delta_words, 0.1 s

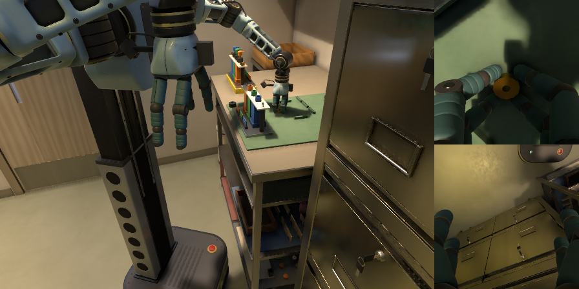R -62 193 400, 0 100 0, 29 0 96, 112, tips 19 -66 131, 19 66 131, -19 66 131, -19 -66 131. L 256 517 1124, 0 100 0, 37 0 93, 12, tips 18 15 132, 19 -13 131, -19 -13 131, -19 13 131. Base. Camera 1402, -3 52 85, 100 6 0

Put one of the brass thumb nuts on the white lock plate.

R right 0 L left 1 down 1 near 1 tipaway 0 close 6t500495497i500504498m500505498r500496498 B500500500
